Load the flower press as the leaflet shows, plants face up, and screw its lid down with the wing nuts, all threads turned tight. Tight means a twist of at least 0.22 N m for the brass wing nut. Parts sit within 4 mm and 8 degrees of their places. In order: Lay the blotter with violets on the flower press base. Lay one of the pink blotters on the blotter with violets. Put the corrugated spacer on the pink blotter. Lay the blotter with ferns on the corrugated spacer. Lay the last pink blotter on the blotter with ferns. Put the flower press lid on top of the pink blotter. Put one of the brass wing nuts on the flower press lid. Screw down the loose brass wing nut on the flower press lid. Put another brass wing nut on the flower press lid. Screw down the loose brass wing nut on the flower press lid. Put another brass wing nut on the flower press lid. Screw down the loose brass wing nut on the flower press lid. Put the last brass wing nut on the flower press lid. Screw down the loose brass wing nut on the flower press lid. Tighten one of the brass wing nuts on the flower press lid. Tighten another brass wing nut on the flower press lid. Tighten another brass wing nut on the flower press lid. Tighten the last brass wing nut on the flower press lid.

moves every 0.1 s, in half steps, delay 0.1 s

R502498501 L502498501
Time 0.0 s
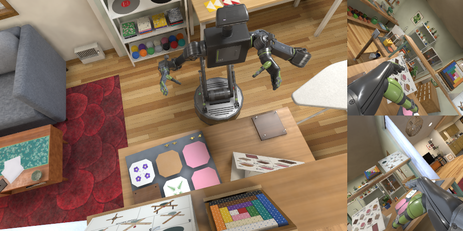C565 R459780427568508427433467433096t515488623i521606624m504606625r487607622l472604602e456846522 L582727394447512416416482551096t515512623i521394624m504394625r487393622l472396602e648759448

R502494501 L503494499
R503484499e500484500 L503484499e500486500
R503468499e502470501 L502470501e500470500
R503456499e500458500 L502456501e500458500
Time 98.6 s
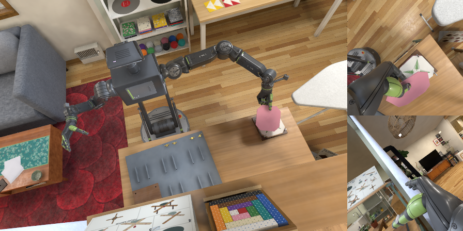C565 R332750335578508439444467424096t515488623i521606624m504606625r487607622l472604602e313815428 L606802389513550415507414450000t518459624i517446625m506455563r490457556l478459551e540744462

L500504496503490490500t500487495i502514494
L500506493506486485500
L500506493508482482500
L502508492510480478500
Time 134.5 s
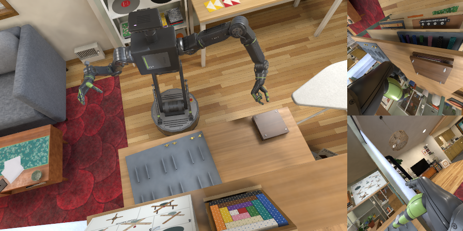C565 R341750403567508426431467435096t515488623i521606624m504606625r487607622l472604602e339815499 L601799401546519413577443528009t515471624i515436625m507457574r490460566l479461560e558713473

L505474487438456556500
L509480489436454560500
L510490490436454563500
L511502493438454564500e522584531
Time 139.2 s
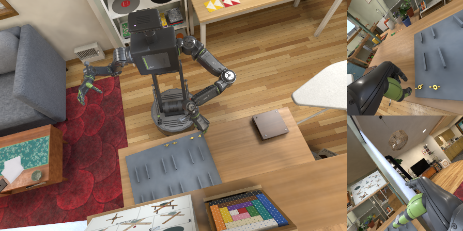C565 R341750403567508426431467435096t515488623i521606624m504606625r487607622l472604602e339815499 L500815364500600500432500573010t515471624i515436625m507457574r490460566l479461560e544770429

L502518504
L504540505
L506554506e502516508
L506554506500498500500t500499500i500501500
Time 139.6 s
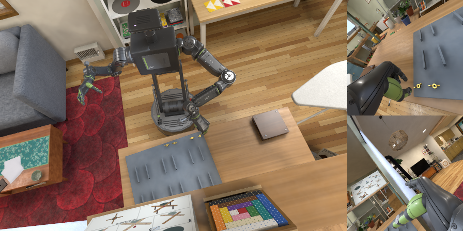C565 R341750403567508426431467435096t515488623i521606624m504606625r487607622l472604602e339815499 L500820364500600500432500573010t515471624i515436625m507457574r490460566l479461560e544772430

L504544505t500494499i501505499m500500499r500500499l500500499
L502534504t500499500i499500500m499500500
L501524503t500496499i500503499m500500499
L501518503t500501500i500499500m500500501
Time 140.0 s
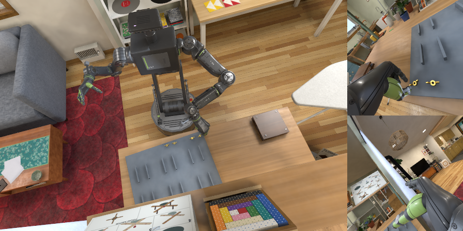C565 R341750403567508426431467435096t515488623i521606624m504606625r487607622l472604602e339815499 L501830365500600500431500572006t515468624i515438625m506457574r490460566l478461559e544775432

L502516501l501500501
L502516501i500498501
hold
hold
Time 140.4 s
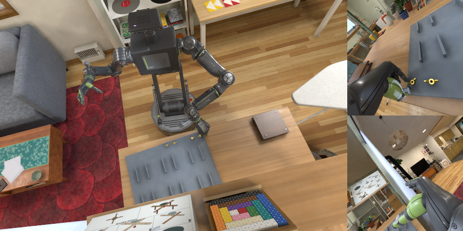C565 R341750403567508426431467435096t515488623i521606624m504606625r487607622l472604602e339815499 L501834365500600500431500572006t515468624i516437625m506457575r490460566l479461560e544777432

hold
Lt500496500i500505500
hold
Li501506500
Lt500497500i501506500
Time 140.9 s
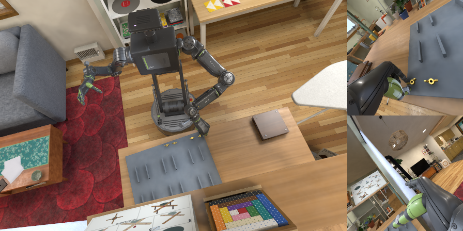C565 R341750403567508426431467435096t515488623i521606624m504606625r487607622l472604602e339815499 L501834365500600500431500572001t515465624i516442626m506457575r490460566l479461560e544777432

Lt500497501i501506500
Lt500497500i501506499
Lt499496500i500504499
Lt500498499m500500499
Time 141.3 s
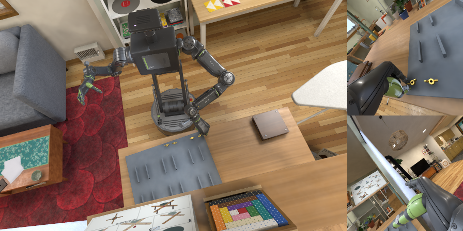C565 R341750403567508426431467435096t515488623i521606624m504606625r487607622l472604602e339815499 L501834365500600500431500572000t515463625i517447626m506457575r490460566l479461560e544777432

Lt501494498i501506498m500500498l500500499
Lt501490496i502510496m500500497r500500497l500500497
Lt501488496i502512495m500500497
Lm500500497r500500497l501500497
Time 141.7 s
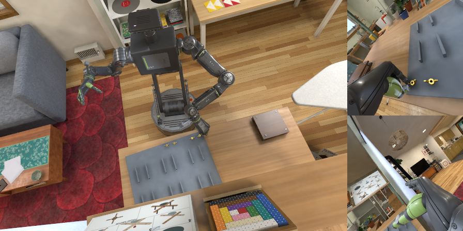C565 R341750403567508426431467435096t515488623i521606624m504606625r487607622l472604602e339815499 L501834365500600500431500572000t515461624i517448625m506457572r490460564l479461558e544777432

Li502511496m500500497r500500497l501499497
Lm500500497
Lm500500497r500500497l500500498
Lm500500497r500500497l500500498
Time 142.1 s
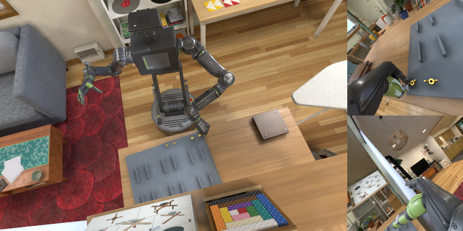C565 R341750403567508426431467435096t515488623i521606624m504606625r487607622l472604602e339815499 L501834365500600500431500572000t515461624i517448625m506457569r490460561l479460555e544777432

hold
L501494503t502490497m500500497r500499498l500499498
L501486503
L502476501
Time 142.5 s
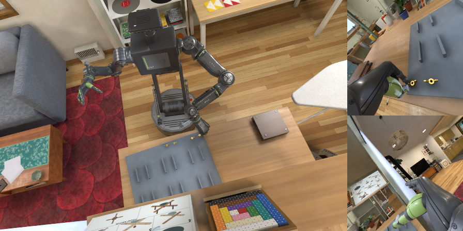C565 R341750403567508426431467435096t515488623i521606624m504606625r487607622l472604602e339815499 L501833365500600500431500572000t515461624i517448625m506457565r491460558l479460552e544777432

L502468501m500499498r499499499l500499499
L499454502
L493438500e502472489
L478440501500494500500r500498499e490476481
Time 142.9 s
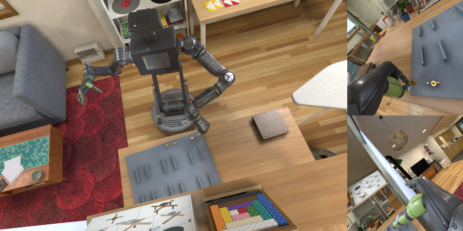C565 R341750403567508426431467435096t515488623i521606624m504606625r487607622l472604602e339815499 L501825365500600500431500572000t515461624i517448625m506456563r490459557l478458551e544775432

L460458502500486500500e467488465
L449478501500480500500
L452496500500482500500
L465502501500488500500
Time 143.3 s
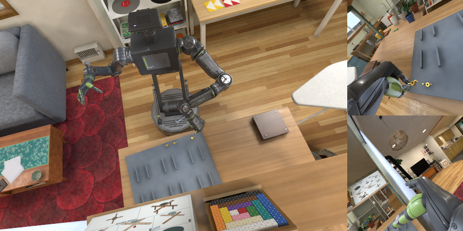C565 R341750403567508426431467435096t515488623i521606624m504606625r487607622l472604602e339815499 L492817365500600500424500565000t515461624i517448625m506456563r490457556l478458551e539772425

L486502501500494500500
hold
hold
hold
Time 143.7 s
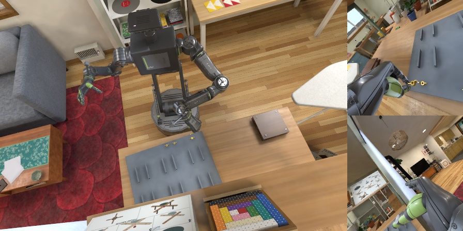C565 R341750403567508426431467435096t515488623i521606624m504606625r487607622l472604602e339815499 L489818365500600500421500562000t515461624i517448625m506456563r490457556l478458551e534773422

hold
Lt503489496m500499500 B501505503
B503513508
B505523513
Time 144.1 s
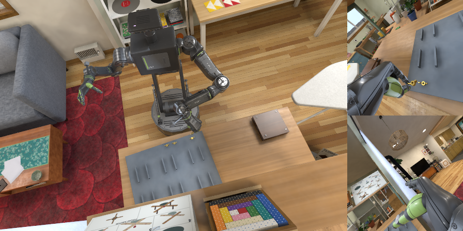C565 R342750402567507427432468434096t515488623i521606624m504606625r487607622l472604602e341815497 L491818365501600500421500561000t516461624i517448626m506455563r490457556l478458551e537773423

B507533518
B509542523
B510549528
B511554531
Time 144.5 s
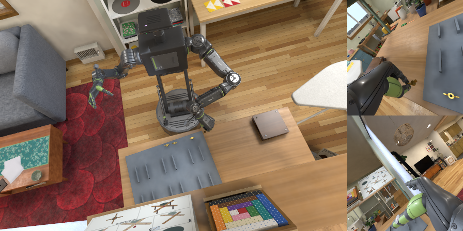C565 R368750394572508431437467430096t515488623i521606624m504606625r487607622l472604602e358815489 L518818367500600500417500555000t516461624i517448626m506455563r490457556l478458551e559773428

B512559534
B513563535
B513565537
B513566538
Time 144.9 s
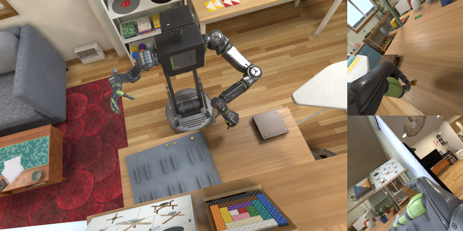C565 R400750385578508438443467424096t515488623i521606624m504606625r487607622l472604602e379815481 L552818373500600500412500548000t516461624i517448626m506455563r490457556l478458551e583773436

B512565537
B512563535
B512559534
B511554531
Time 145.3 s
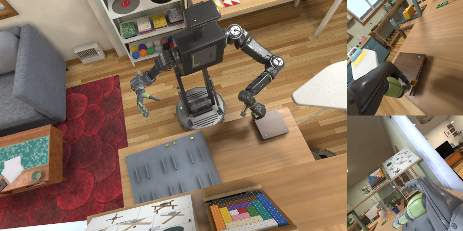C565 R440750380584508447452467419096t515488623i521606624m504606625r487607622l472604602e409815473 L593818384500600500407500538000t516461624i517448626m506455563r490457556l478458551e617773450

B510548527
B508540523
B507532519
B505523513
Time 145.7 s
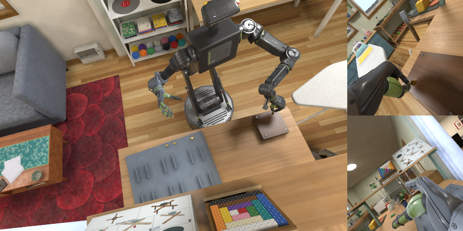C565 R470750379588508454459467415096t515488623i521606624m504606625r487607622l472604602e432815468 L621818395499600500405500530000t516461624i517448626m506455563r490457556l478458551e641773463

B503514508
hold
hold
hold
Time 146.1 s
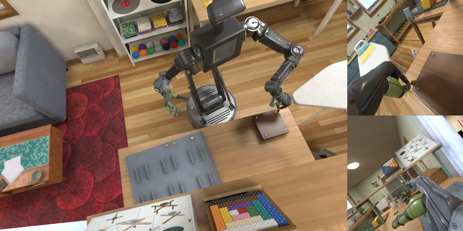C565 R476750379589508456460467414096t515488623i521606624m504606625r487607622l472604602e439815467 L628818398500600500404500528000t516461624i517448626m506455563r490457556l478458551e648773468

hold
hold
hold
hold
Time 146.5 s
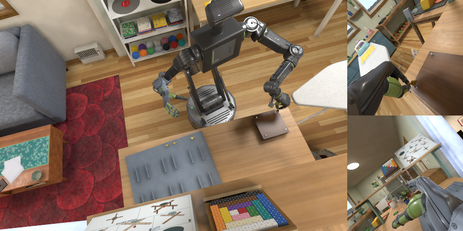C565 R475750378589508456460467414096t515488623i521606624m504606625r487607622l472604602e439815467 L627818398500600500404500528000t516461624i517448626m506455563r490457556l478458551e648773468

hold
hold
L494502506497500494500
L490508510494500490500
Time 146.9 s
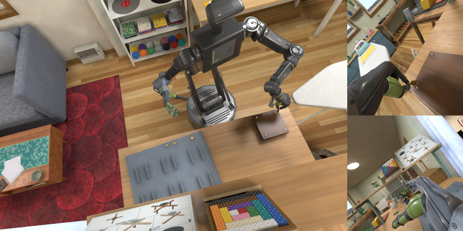C565 R476750378589508456460467414096t515488623i521606624m504606625r487607622l472604602e439815467 L627818398501600500404501528000t516461624i517448626m506455563r490457556l478458551e648773468

L488508509493500489500
L491506508493500492500
hold
hold
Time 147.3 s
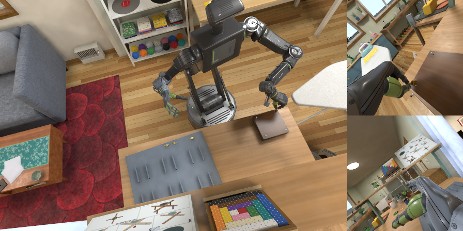C565 R476750379589508456460467414096t515488623i521606624m504606625r487607622l472604602e439815467 L625820399508600495404509528000t516461624i517448626m506455563r490457556l478458551e648775467

hold
L502502504501500498500
L504506505
L504506505
L505504503
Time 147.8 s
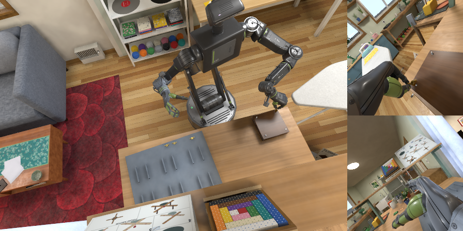C565 R476750379589508456460467414096t515488623i521606624m504606625r487607622l472604602e439815467 L626821400509600496405509528000t516461624i517448626m506455563r490457556l478458551e647775468

L502504504
L502506504
L502506504
L501506503
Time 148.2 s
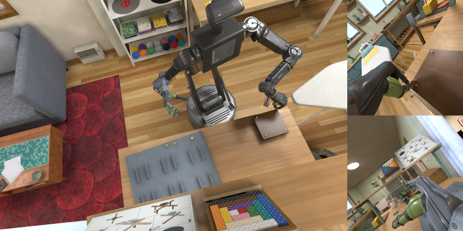C565 R476750379589508456460467414096t515488623i521606624m504606625r487607622l472604602e439815467 L626822400508600496405509528000t516461624i517448626m506455563r490457556l478458551e648776468

L501506503
L500506500t502492498i500509497
Lt501497499i500503499
L501500503t500501500i500499500
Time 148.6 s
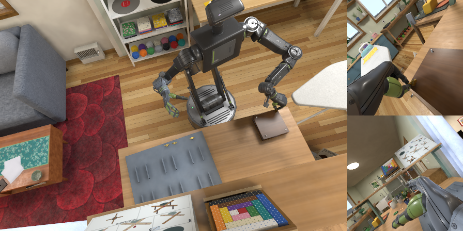C565 R476750379589508456460467414096t515488623i521606624m504606625r487607622l472604602e439815467 L626824400508600496405509528000t516462624i517448626m506455563r490457556l478458551e647777468

Lt500503500i500497500
Lt500505500i500495500
Lt500509500i499489499m500500502r500502504l500501501
Lt500506500m500503505r500501504l501502505
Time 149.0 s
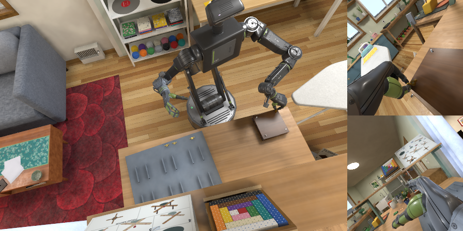C565 R476750379589508456460467414096t515488623i521606624m504606625r487607622l472604602e439815467 L626824400508600496405509528000t516464624i517445626m506455563r490457556l478458551e647777468

Li499494500m500502508r500502507l500501504
Lt499500500m500501504l500501503
Lm500500502r500500503l500500502
Lm500500502r500500502
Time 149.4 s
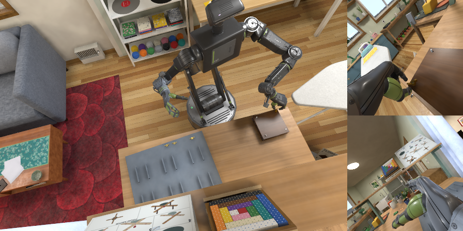C565 R476750379589508456460467414096t515488623i521606624m504606625r487607622l472604602e439815467 L626824400508600496405509528009t515470624i516436625m507457569r490460563l478460556e647777468

Lr500500502l500500502
Lm500500502
L500498500502508501500i499500500m500500502r500500502l500500502
L498500492507548508500m500500502r500500501
L495500485513590514500t500499500m500499502l501501501e543468557
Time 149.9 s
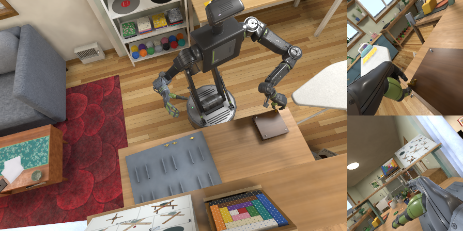C565 R476750379589508456460467414096t515488623i521606624m504606625r487607622l472604602e439815467 L626824400508600496405509530008t515470624i516436625m507457572r490460565l478460558e648777469

L495498488510610510500t501493498i501507498m500499501r500500499e547464571
L496498491502612504500t500499500i500501500m500499501r500501500e542466572
L498498496499606502500t500493498i501508498m500500499r500500499l500500499
L497498501500600500500t501487496i502514495m500500497r500500497l500500498e526466552
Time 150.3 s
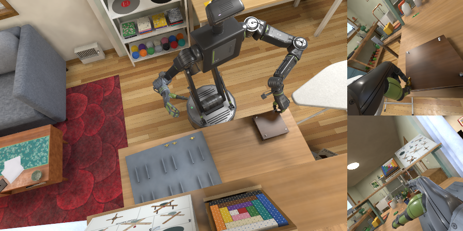C565 R476750379589508456460467414096t515488623i521606624m504606625r487607622l472604602e439815467 L625824396500600501450499586004t516466623i516439625m507456574r490460566l479461559e656770482

L499498502497592501500t502482494i504519493l501500497
L498498503499580502500t500491497i502513496m500500497r500500497l501499497
L498498503499574502500i502511496m500500497r500500497
L500500504500572500500t500496499i500507498m500500497r500500497l500499498
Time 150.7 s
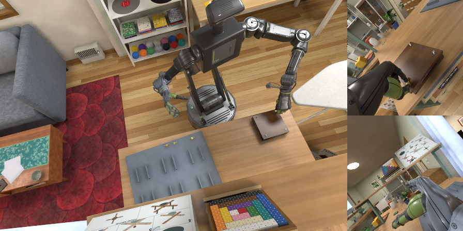C565 R476750379589508456460467414096t515488623i521606624m504606625r487607622l472604602e439815467 L625824396501600500515500599000t516462623i517441624m507456571r490460563l479461556e660764489

L502504504500572500500m500500497r500500497l500500498
L502504504500572500500t499501501i500501500m500500497r500500497l500500498e491506472
L502504504503576499500t498504501i500499500m500500497r500499498l500499498
L502504504503586499500i500498501m500500499l500499499
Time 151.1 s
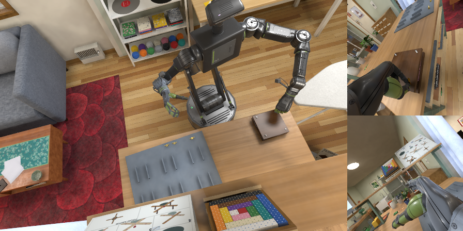C565 R475750379589508456460467414096t515488623i521606624m504606625r487607622l472604602e439815467 L624824396500600499563500578000t517460622i516444624m507456567r490460559l479460554e659764486

L501506503503596499500t498505501i500498501m500500501r499499501l500500501
L500506504503606499500t498504501i499498501m499500503r500500503l500501503e454506411
L499508506503614499500i499497501m499500504r500500503
L499508506503616499500i500498501r500500503l501501503
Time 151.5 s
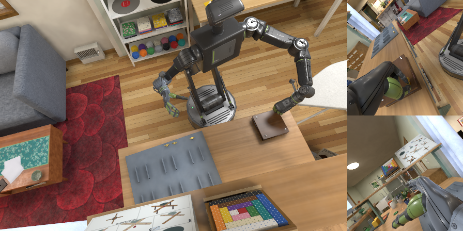C565 R476750379589508456460467414096t515488623i521606624m504606625r487607622l472604602e439815467 L625823396500600499598500520000t517464623i516442624m507456567r490459560l478460554e652767471

L499508506504606498500m500500502
L500500507504530498500t500499500i500499500m500500499r500500499l500500499e477494475
L502492508503440499500t501500500m500500498
L504482509500390500500t500502499i499495500e577498599
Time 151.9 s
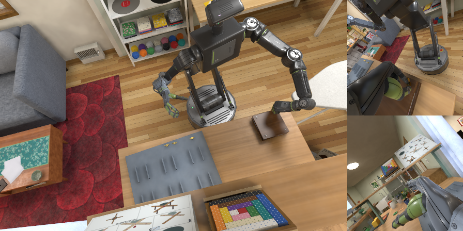C565 R475750378589508456460468414096t515488623i521606624m504606625r487607622l472604602e439815467 L624823395500600499592500461002t516466624i516443624m506456570r490459562l479461556e641766456

L502474508499380502500t500503500e574488612
L499478506499388502500t500503500m500500501r500500501l500500501
L496488502499396502500t499503501i499497501m500500502r500500502l500500502e541476581
L496496500498406503500m500500503r500500503e529470565
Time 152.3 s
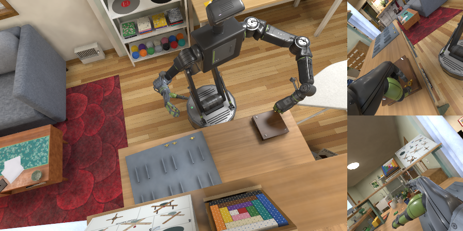C565 R476750379589508456460467414096t515488623i521606624m504606625r487607622l472604602e439815467 L625820397501600500591499540006t516468624i516439624m506456568r490459561l478460555e656764477

L497496501498420503500i500498501l500500502
L498496503498428503500m500500502r500500502
L498498503499430502500m500500502r500500502l501500502
L496498502500430500500m500500502e502496508
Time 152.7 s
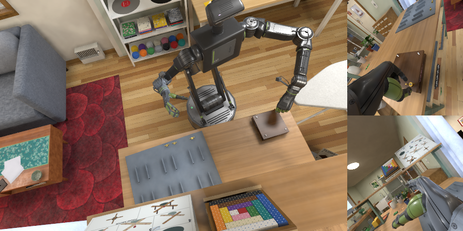C565 R476750379589508456460467414096t515488623i521606624m504606625r487607622l472604602e439815467 L625819396500600500551500586010t515471624i515436625m506456571r490459564l478461557e660758488

L499498502500428500500m500500502r500500502
L500498500499426502500m500500502l500500501
L500500500499420502500
L500498500500412500500
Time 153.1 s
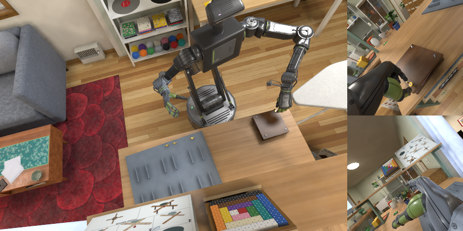C565 R476750379589508456460467414096t515488623i521606624m504606625r487607622l472604602e439815467 L624819397500600500500500600010t515471624i516436625m506456573r490459566l479461559e660758488

L501498498500404500500e476514438
L501498498500392500500
L501498498500384500500
L500500500500378500500e442520404
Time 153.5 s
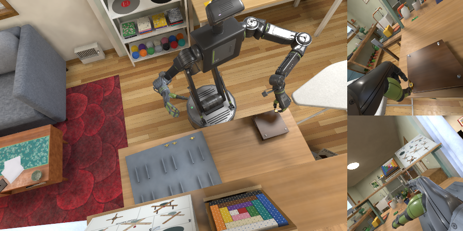C565 R476750379589508456460467414096t515488623i521606624m504606625r487607622l472604602e439815467 L625819396499600500427500569010t515471624i516436625m506456574r490459566l479461560e653764472

L501502503500390500500e441508413
L501500503501434498500
L501498503503476499500
hold
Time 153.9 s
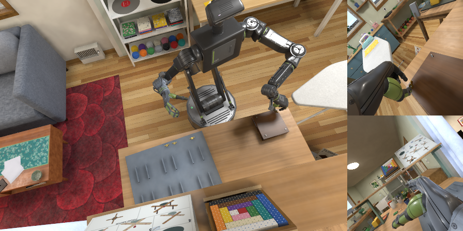C565 R475750378589508456460468414096t515488623i521606624m504606625r487607622l472604602e439815467 L624820396500600499401500514010t515471624i516436625m506456574r490459566l479461560e646765461

hold
L499518506500500500500
L498534508500508500500t500499500i500501500
L499526506500550500500t501493498i501507498m500500499r500500499l500500499
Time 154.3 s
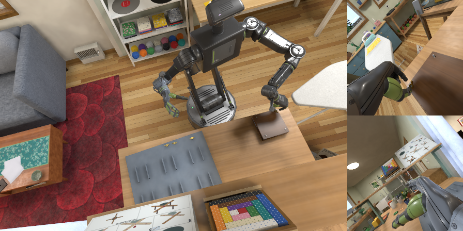C565 R476750379589508456460467414096t515488623i521606624m504606625r487607622l472604602e439815467 L624821397500600500401500512010t515471624i516436625m506456574r490459566l479461560e645766461

L501508503500594500500t500499500i500501500m499500500r500501500l501500500e550478566
L502498504500616500500t501491498i501508498m500500499r500500499l500500499e556470583
L501496505500620500500t500484495i502515495m500500497r500500497l500500497
L501496505500614500500t500479493i503520492l500500497e542472584
